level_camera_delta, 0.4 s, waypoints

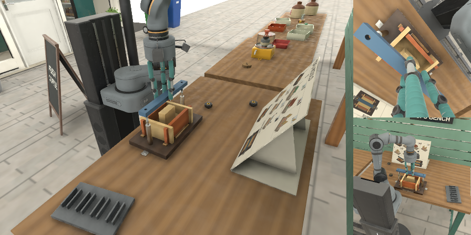R -62 378 712, 1 100 0, -85 1 53, 43. Base. Camera 546, -2 56 83, 100 4 0

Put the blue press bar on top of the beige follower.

R499505499500500500490 B500500500
